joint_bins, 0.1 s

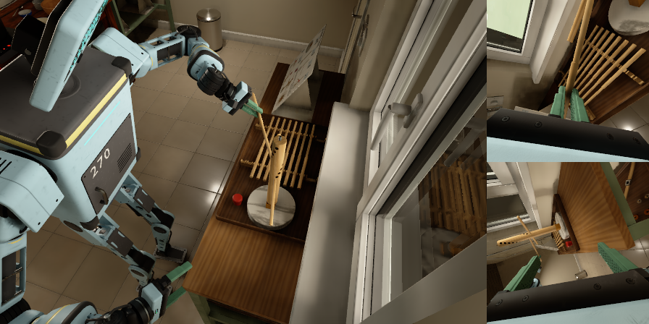R joints 4 41 4 115 -83 60 31, 404 -249 958, 42 83 -37, -17 -33 -93, 110. L joints 65 74 -57 137 32 -80 -8, 461 355 1064, 74 19 -64, -59 -27 -76, 12. Torso joints 496. Base. Camera 642 -460 1815, -17 60 -78, 96 27 -1

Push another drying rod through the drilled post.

128 128 128 128 128 128 128 255 128 126 128 128 128 126 128 0 128 128 128 128
